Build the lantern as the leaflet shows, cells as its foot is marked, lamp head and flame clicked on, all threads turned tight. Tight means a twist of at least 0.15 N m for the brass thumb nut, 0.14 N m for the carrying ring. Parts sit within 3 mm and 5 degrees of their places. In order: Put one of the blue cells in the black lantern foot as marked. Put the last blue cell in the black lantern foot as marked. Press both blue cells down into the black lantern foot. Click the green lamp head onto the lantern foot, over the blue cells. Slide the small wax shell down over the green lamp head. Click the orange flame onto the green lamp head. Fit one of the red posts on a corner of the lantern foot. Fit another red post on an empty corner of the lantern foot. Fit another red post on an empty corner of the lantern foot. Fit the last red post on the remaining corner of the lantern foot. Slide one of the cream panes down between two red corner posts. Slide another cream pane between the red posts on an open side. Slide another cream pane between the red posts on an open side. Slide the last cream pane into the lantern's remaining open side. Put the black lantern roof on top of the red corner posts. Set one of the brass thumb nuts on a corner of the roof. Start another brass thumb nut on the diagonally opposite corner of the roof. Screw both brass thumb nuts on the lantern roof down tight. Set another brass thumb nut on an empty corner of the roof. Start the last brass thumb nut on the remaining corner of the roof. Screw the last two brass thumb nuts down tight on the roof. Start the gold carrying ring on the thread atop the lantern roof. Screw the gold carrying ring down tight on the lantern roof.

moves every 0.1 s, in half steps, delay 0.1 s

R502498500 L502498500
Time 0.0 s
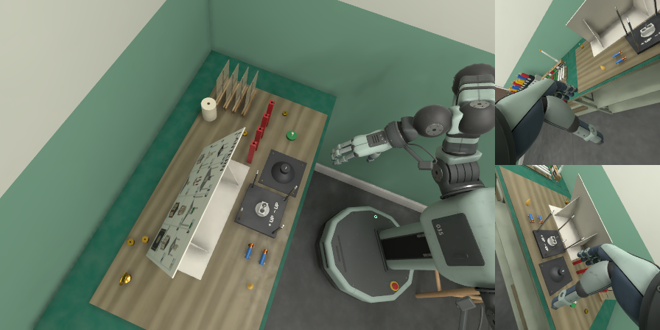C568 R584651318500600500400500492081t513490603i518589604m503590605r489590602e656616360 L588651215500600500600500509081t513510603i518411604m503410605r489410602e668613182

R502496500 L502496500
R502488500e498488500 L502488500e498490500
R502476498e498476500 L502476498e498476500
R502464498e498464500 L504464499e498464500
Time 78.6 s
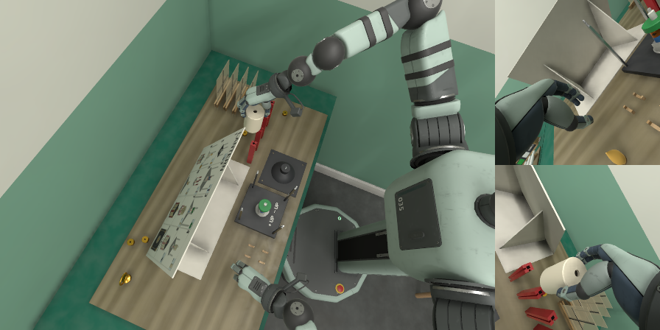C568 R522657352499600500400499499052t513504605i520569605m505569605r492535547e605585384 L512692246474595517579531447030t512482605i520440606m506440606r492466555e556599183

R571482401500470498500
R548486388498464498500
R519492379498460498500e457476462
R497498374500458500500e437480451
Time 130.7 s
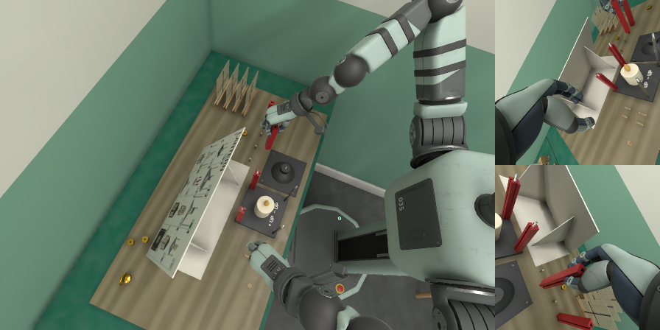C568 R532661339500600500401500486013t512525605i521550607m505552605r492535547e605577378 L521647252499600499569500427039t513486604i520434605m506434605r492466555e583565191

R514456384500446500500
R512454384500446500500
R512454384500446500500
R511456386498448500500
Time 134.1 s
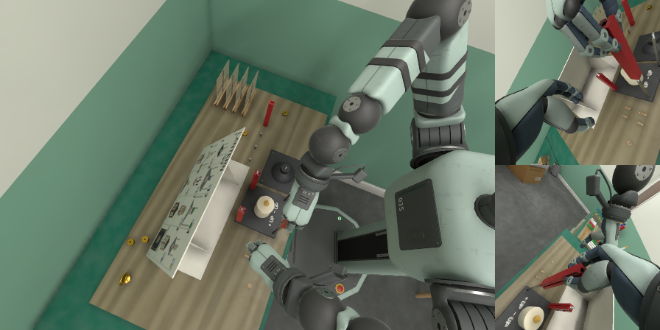C568 R538640275505600497458500409013t512525605i520550607m505551605r492536547e588568351 L521647252499600499569500427039t513486604i520434605m506434605r492466555e583565191

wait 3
R502500500
R502504500t502515496m500496499
R502506500
R502506500
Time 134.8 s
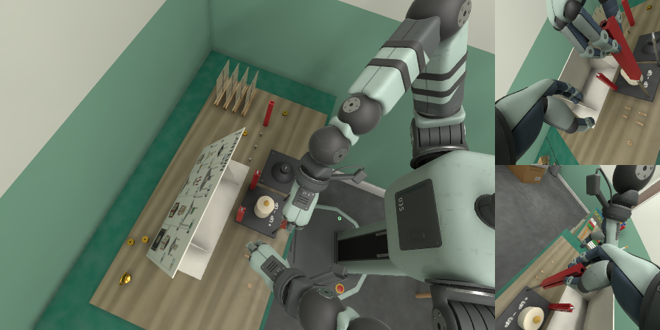C568 R538640275504600497458500409013t512525605i520550607m505552605r492536547e587569351 L521647252499600499569500427039t513486604i520434605m506434605r492466555e583565191

R502506500e489510504
R502508502e488510506
R502498502e501498496
hold
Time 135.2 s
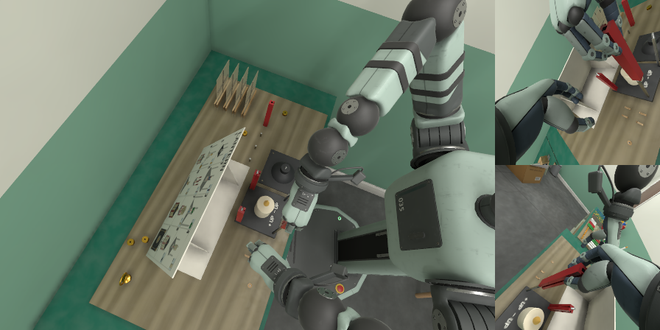C568 R538641275504600497458499409013t512525605i520550606m505552605r492536547e587569351 L521647252499600499569500427039t513486604i520434605m506434605r492466555e583565191

hold
hold
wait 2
R503496503
R504492501
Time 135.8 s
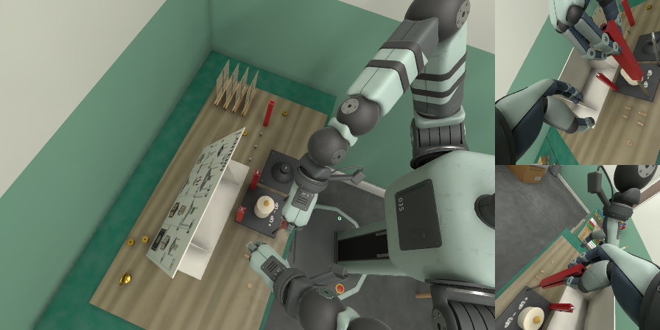C568 R538641275504600497458500409013t512525605i520550607m505552605r492536547e587569351 L521647252499600499569500427039t513486604i520434605m506434605r492466555e583565191

hold
R502496500
hold
hold
hold
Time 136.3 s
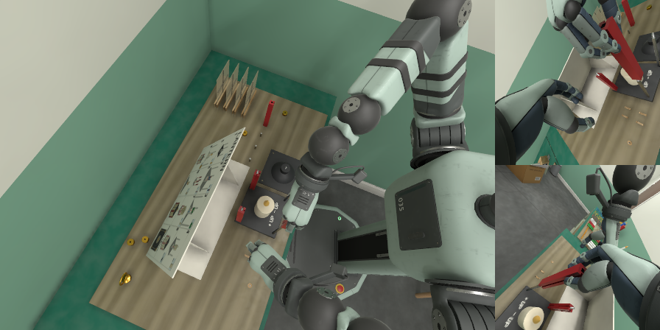C568 R538640275505600497458500409013t512525605i520550607m505552605r492536547e588568351 L521647252499600499569500427039t513486604i520434605m506434605r492466555e583565191

R502498500500502502500
R502500500499504504500
hold
R504498501
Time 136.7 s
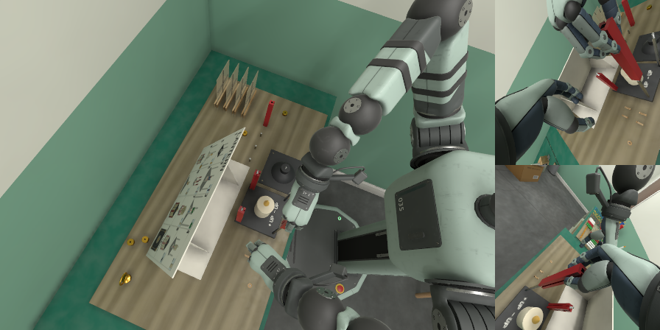C568 R538640275503600497457499410013t512525605i520550607m505552605r492536547e588568351 L521647252499600499569500427039t513486604i520434605m506434605r492466555e583565191

R504498501500500502500
hold
hold
hold
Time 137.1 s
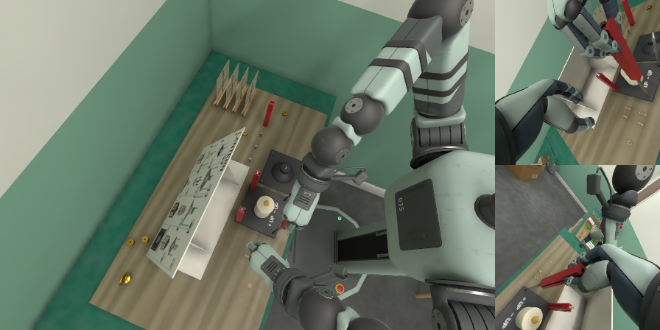C568 R538640275502600497457498410013t512525605i520550607m505552605r492536547e588568351 L521647252499600499569500427039t513486604i520434605m506434605r492466555e583565191

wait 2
R502500500
R502504500500502500500
R502506500
R504506501
R504506501
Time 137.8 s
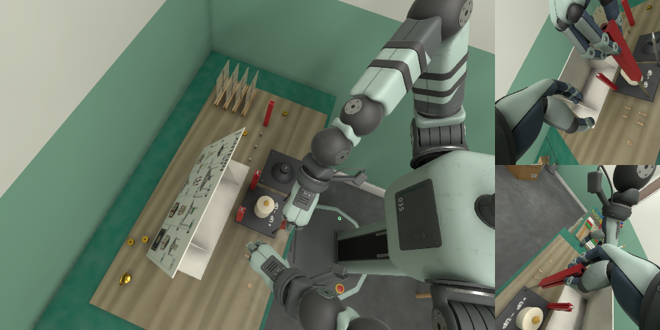C568 R538641275502600497456498410013t512525605i520550607m505552605r492536547e588568351 L521647252499600499569500427039t513486604i520434605m506434605r492466555e583565191

R502508500
R502510500
R502512500
R504512501
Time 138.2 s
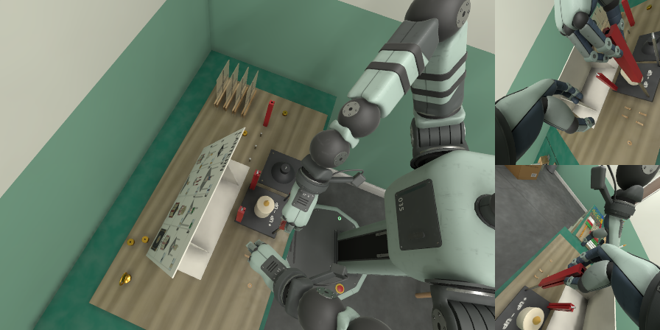C568 R538643275502600497456498410013t512525605i520550607m505552606r492536547e587569351 L521647252499600499569500427039t513486604i520434605m506434605r492466555e583565191

R504510501t504515496
R502510500
R502510500
R502510502
